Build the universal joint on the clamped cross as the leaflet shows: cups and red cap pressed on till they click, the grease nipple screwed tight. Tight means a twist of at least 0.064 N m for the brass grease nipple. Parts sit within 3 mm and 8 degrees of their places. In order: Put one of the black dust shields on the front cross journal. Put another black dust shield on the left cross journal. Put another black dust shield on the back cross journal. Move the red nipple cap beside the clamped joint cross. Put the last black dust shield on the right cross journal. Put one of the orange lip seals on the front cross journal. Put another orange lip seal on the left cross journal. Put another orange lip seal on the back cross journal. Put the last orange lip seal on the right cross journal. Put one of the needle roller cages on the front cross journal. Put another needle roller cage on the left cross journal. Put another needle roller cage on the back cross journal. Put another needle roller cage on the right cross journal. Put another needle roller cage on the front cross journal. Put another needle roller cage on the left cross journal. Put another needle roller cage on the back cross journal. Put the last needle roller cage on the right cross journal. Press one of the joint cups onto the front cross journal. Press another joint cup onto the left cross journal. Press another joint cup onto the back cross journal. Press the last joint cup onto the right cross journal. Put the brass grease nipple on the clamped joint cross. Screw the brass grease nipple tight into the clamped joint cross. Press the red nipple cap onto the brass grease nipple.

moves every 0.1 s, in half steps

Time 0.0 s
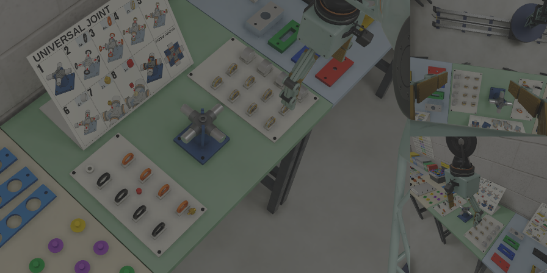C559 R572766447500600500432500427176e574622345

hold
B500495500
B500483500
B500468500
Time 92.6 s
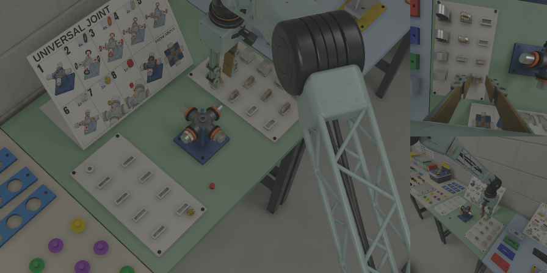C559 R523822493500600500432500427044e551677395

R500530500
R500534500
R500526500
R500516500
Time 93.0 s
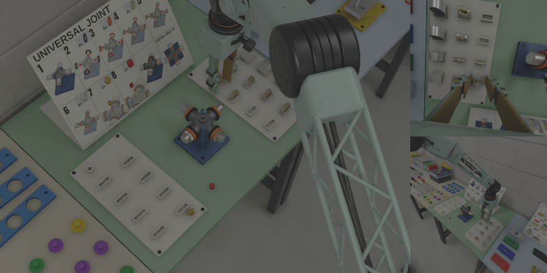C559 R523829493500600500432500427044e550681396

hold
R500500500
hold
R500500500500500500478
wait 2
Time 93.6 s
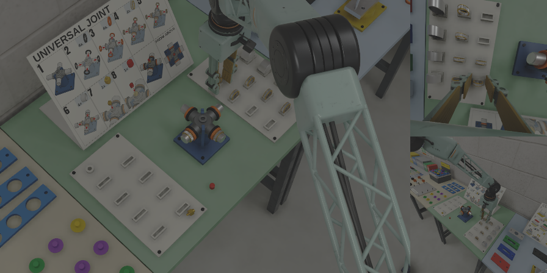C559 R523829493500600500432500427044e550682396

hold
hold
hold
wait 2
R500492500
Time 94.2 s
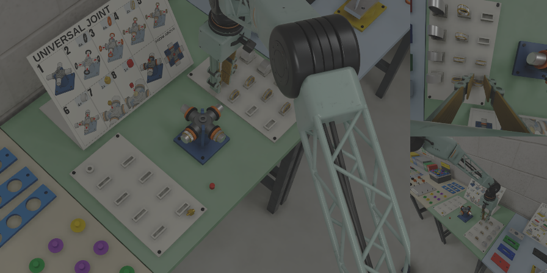C559 R523829493500600500432500427031e550682396

R500482500500504500500
R491468499500524500500
R482460497500546500500
R470462492500564500500
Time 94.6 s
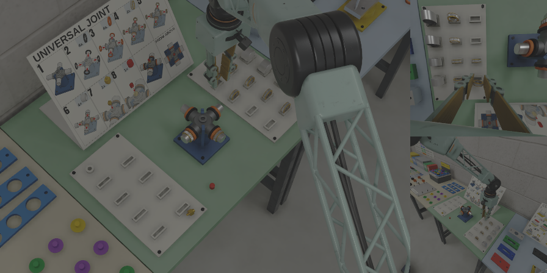C559 R520822492500600501417500444031e550678395

R464470490498574501500
R458478486498578501500
R460480485498578501500
R461484483500578500500
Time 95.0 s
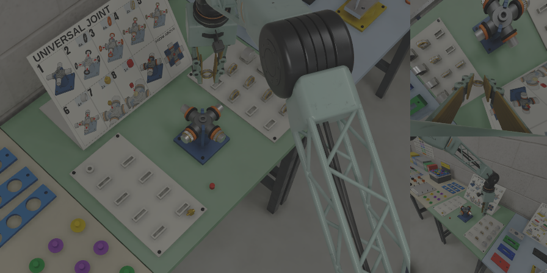C559 R512817490500600500400500497031e545675392

R461486481500576500500
R460490479498576501500
R464490478498578501500
R463492476498578501500
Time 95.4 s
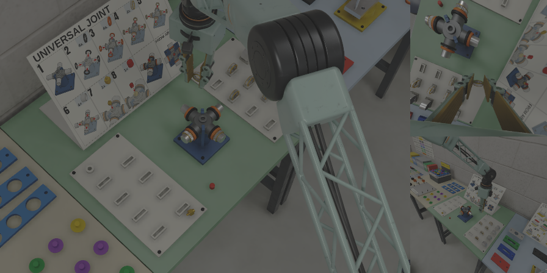C559 R505815486500600500411500546031e540672389

R464492473500576500500
R466492473500578500500
R470492472499578503500
R472494469499578503500
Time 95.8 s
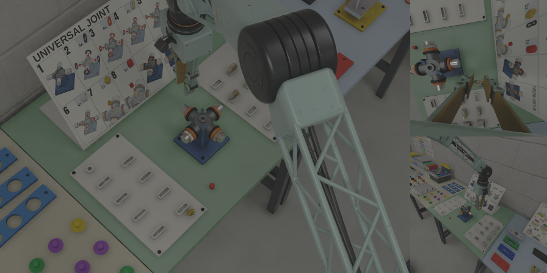C559 R498814480500600500450500586031e536669386

R473494468498578501500
R475494468498578501500
R477496467498578501500
R480496462498580501500
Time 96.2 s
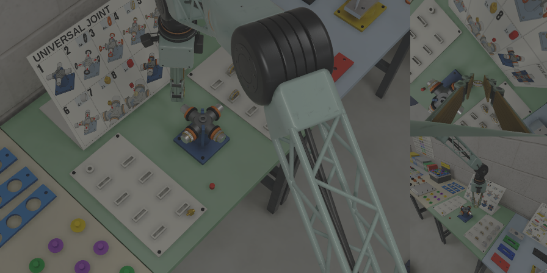C559 R492813472499600500512500599031e533664382

R486496462500580500500
R494494466499578498500
R500496473498568501500
R505500484496550501500
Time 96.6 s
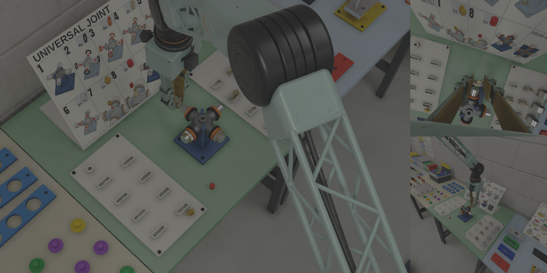C559 R491812466500600501561500580031e532659378

R508500491498530501500
hold
R500500500499504498500
R500500500
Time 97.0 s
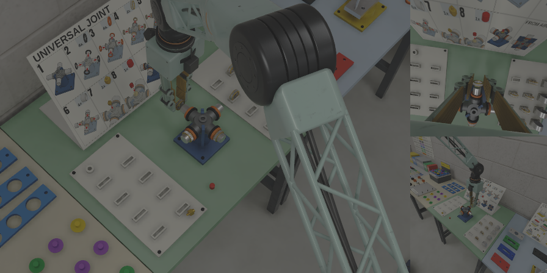C559 R492812465500600500568500574031e533658378

hold
hold
R503500497
R508500493
R510500491
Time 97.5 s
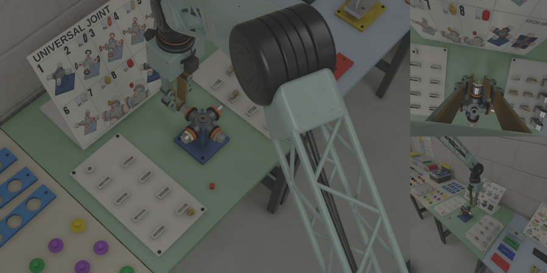C559 R492812465500600500568500574031e533658378

R512500490
R512500490
R513498488
R515500487
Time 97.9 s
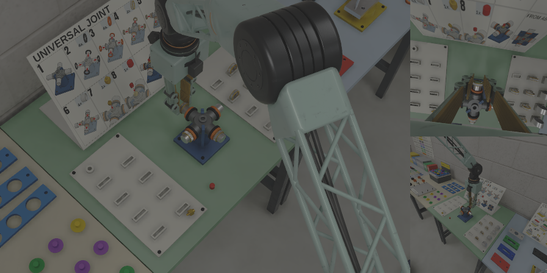C559 R495812463500600500568500574031e534655377

R513500488
R510500491
hold
R502500499
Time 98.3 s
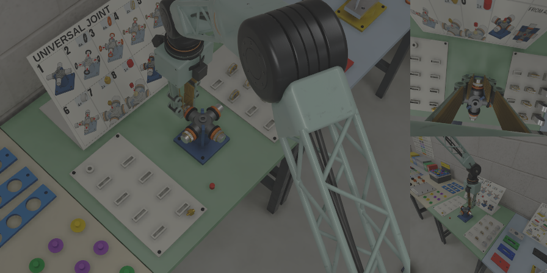C559 R497812460500600500568500574031e535654376

hold
hold
R500500500500500500514
R500500500500500500513
hold
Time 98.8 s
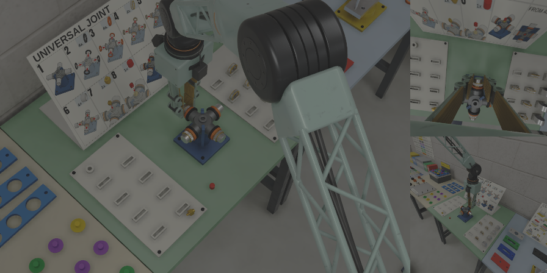C559 R497812460500600500568500574031e535654376

hold
hold
hold
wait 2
R492486509500490500500
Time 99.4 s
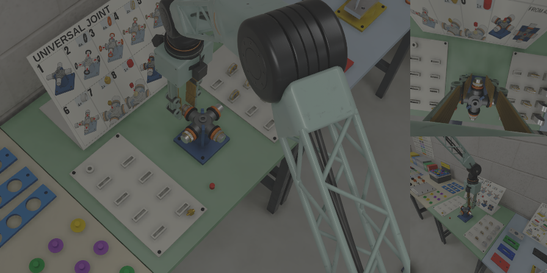C559 R497812460500600500567500574044e535654376

R488472521500476500500
R491464530500452500500
R501466535500432500500
R514474531500424500500
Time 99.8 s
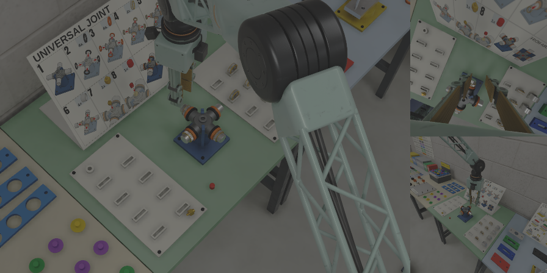C559 R496805467500600500535500594045e535655377

R523482526500422500500
R531492524501422502500
R534498521500422500500
R539502519502422499500
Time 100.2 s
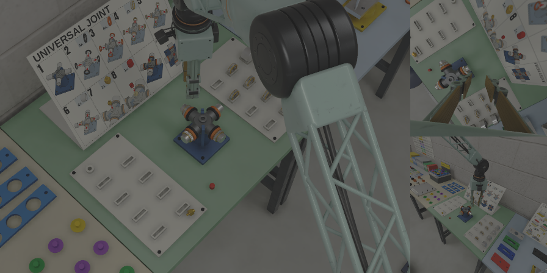C559 R502803472500600500478500598044e539655379

R539506517502422499500
R541508517500422500500
R543512516500422500500
R545516515500422500500
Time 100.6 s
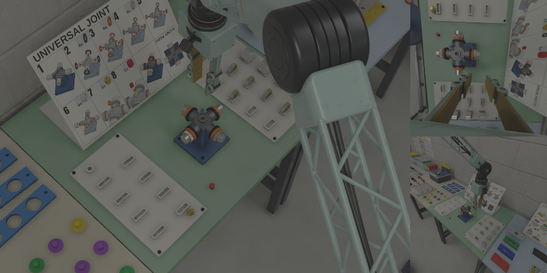C559 R510805475500600500434500575045e544656381

R544516514502420499500
R544520514502422499500
R546520513502422499500
R544524514499422498500
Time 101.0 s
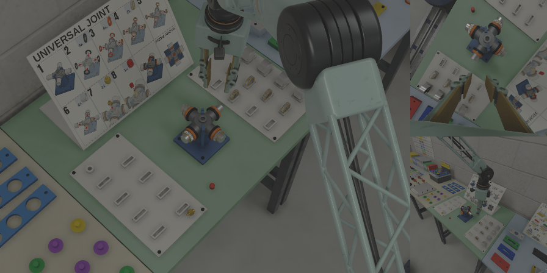C559 R520809478499600500402499520045e549658384

R543526512499422498500
R543528512502422499500
R543530512502422499500
R541532510502424499500
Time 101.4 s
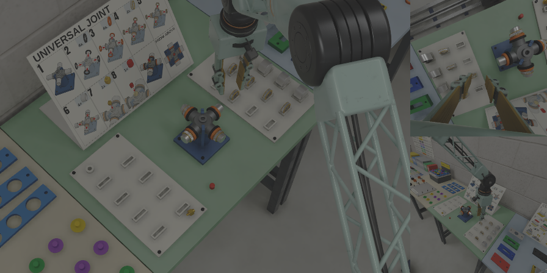C559 R529815480500600500407500463044e554661387

R536534510499428498500
R529530506500438500500
R518524505502454499500
R511518501502470499500
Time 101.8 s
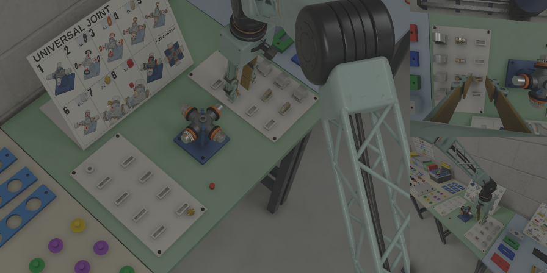C559 R534821481499600500427499431045e557665390

R503508501502486499500
hold
hold
hold
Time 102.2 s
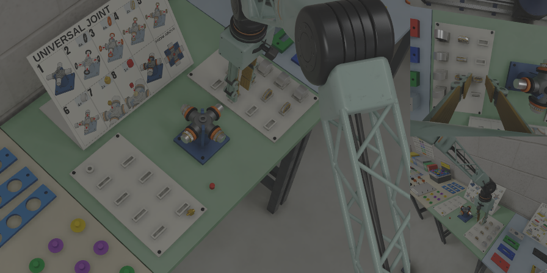C559 R535822482500600500432500427045e557665391

R502514499
R502526499
R500534500
R498528501
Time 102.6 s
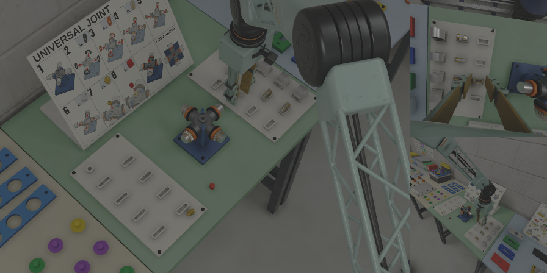C559 R535826481500600500432500427045e557668392

R500518500
R500510500
hold
hold
R500500500500500500478
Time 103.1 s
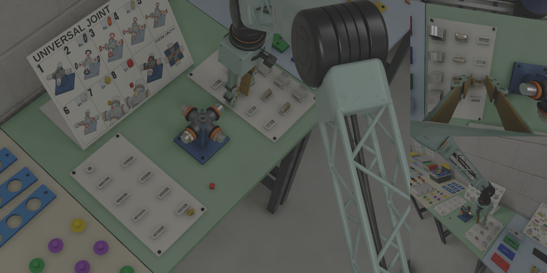C559 R535829481500600500432500427044e557669393

hold
hold
hold
hold
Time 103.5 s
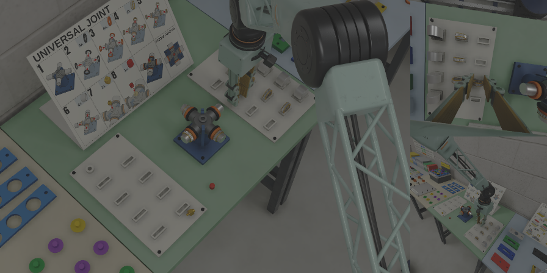C559 R535829482500600500432500427031e557669393

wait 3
R500492500
R500480500500496500500
R498460494500476500500
R496446489499454498500
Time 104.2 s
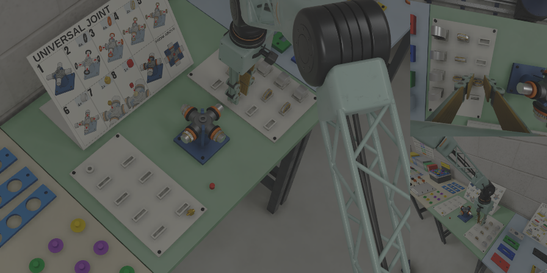C559 R535825481499600500437500422031e557666391

R493446479499436498500
R492458473497424499500
R491472469497416499500
R490478468497416499500
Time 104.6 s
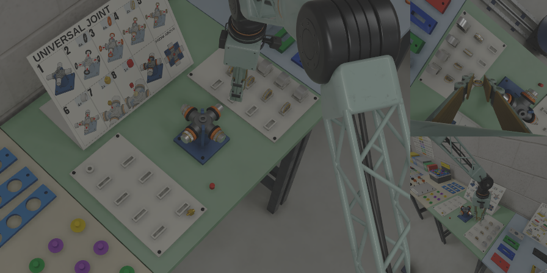C559 R534816477500600501477501403031e556657386

R486484469498414501500
R484486467498414501500
R482488470498414501500
R478490471497420499500
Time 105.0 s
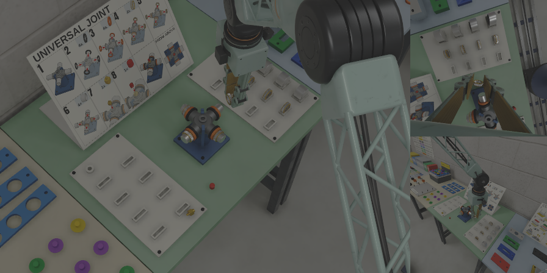C559 R530812469500600501546501411031e555652382

R477496480497438499500
R477500488498458501500
R486498496500478500500
hold
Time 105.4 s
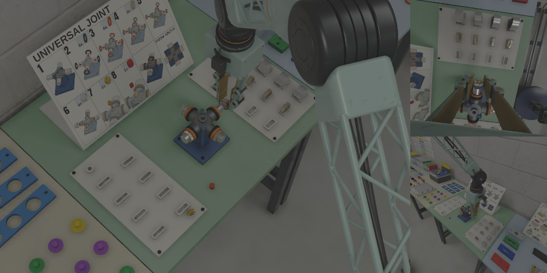C559 R526812466500600500573500432031e552651380

hold
hold
R497500497
R493500492
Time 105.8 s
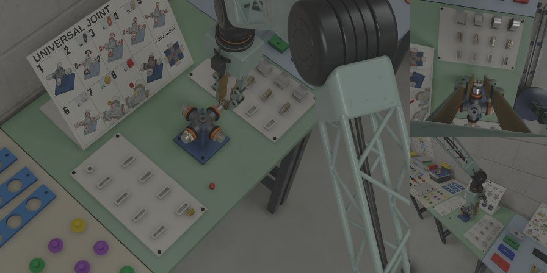C559 R526812466500600500573500432031e552650380

R491498490
R491498490
R490498488
R488500487
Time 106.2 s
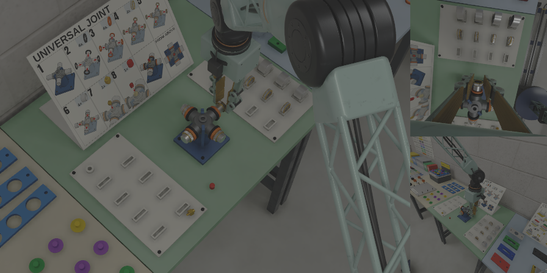C559 R524812464500600501573500432031e550649379

R487500485498500501500
R487500485
R491500490
R494500495
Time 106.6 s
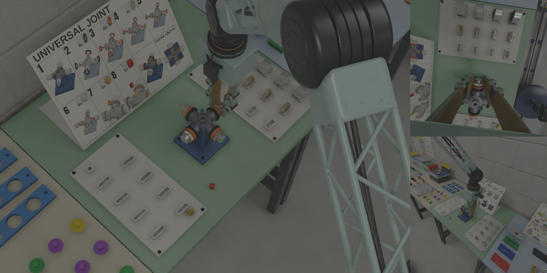C559 R521812461500600500573500432031e549648378

hold
R499500498
hold
hold
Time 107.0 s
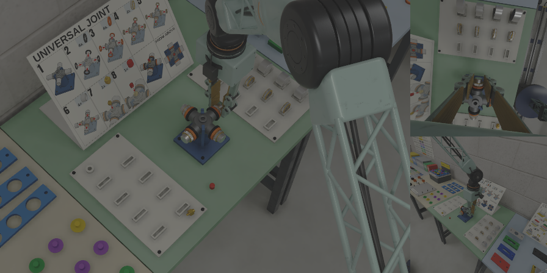C559 R521812461500600500573500432031e549648378

hold
R500500500500500500514
R500500500500500500513
hold
hold
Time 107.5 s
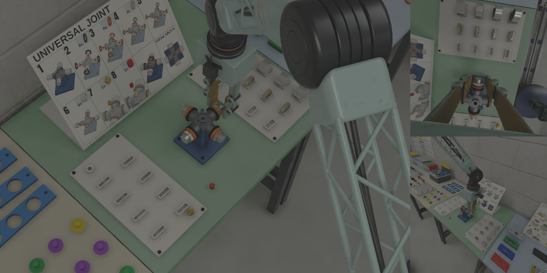C559 R521812461500600500573500432044e549648378

hold
hold
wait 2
R514496506500514500500
R531492513500530500500
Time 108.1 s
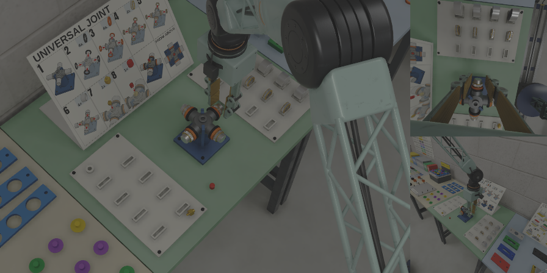C559 R523811462500600500569500427044e549648378

R558494520501552502500
R577502520500568500500
R594508519500578500500
R596512520500580500500
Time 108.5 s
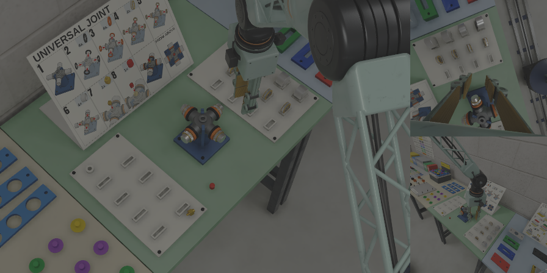C559 R539812466500600500525500403044e559648380

R600516519500582500500
R598520518499582498500
R595522515499580498500
R588522514501576497500
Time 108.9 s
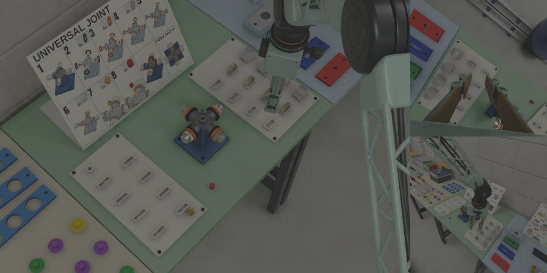C559 R559816469499600499467499406044e571650384

R573524513501568497500
R557524509501556497500
R537524505501540497500
R520520502501526497500
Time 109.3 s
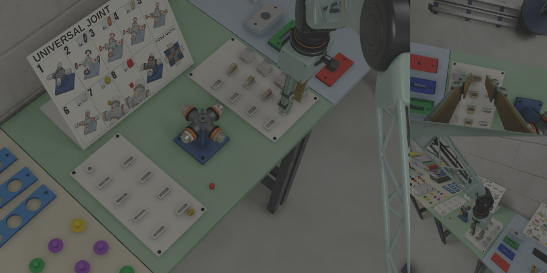C559 R570820471499600500436499423044e579653387

R505512503501512497500
hold
hold
R499498498500500500500
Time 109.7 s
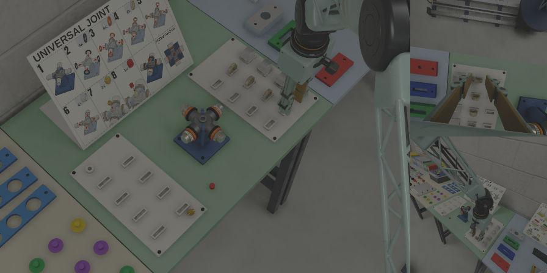C559 R571822471500600500432500426044e579654388

hold
R500500500
hold
hold
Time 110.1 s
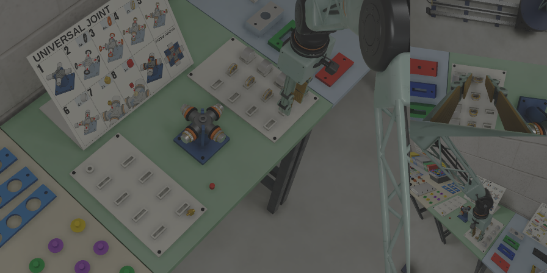C559 R571822471500600500432500427044e579654388

R500514500
R501528502
R501534502
R500528500
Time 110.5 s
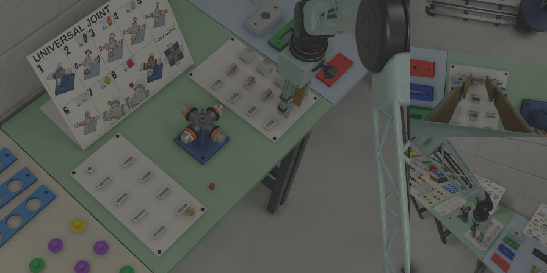C559 R571827472500600500432500427044e578657390

R500520500
R500512500
hold
hold
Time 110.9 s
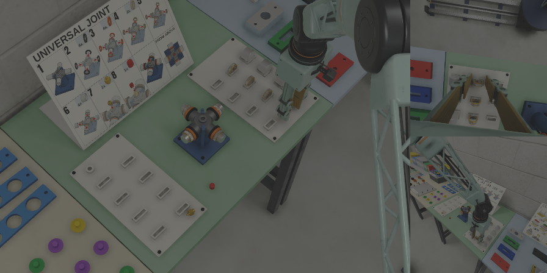C559 R571829472500600500432500427044e578659391

hold
R500500500500500500478
hold
hold
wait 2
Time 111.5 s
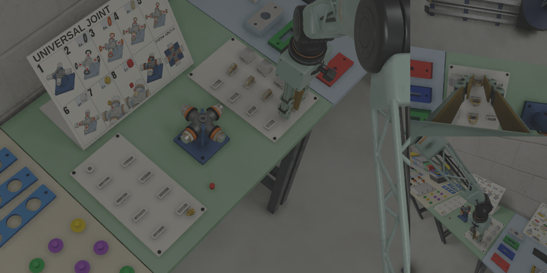C559 R571829472500600500432500427032e578659391

hold
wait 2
R500492500
R497482497
R485470484
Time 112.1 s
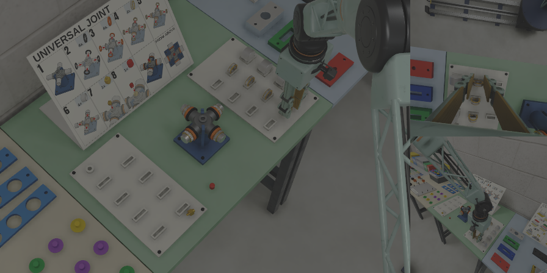C559 R570827471500600500432500427031e578657390

R467466466
R440464441
R421464422
R409466409
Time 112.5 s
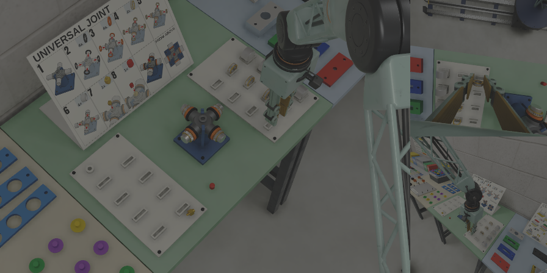C559 R557819458500600502432502427031e571647382

R404470406496500499500
R404474408
R409476415
R419480427
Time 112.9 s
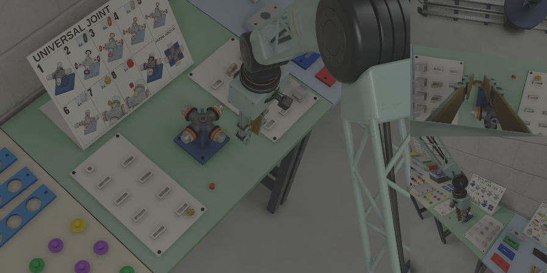C559 R537814440501600502432502427031e558636371

R430486442
R447494464
R462496480
R481498493
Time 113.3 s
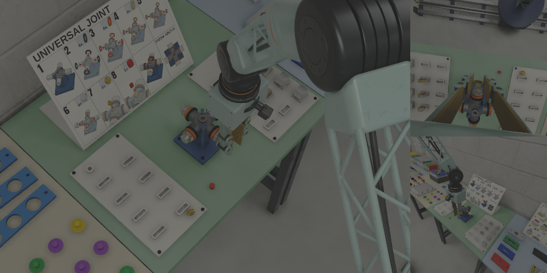C559 R527812432501600500432501427031e551633366

hold
hold
R500500500
hold
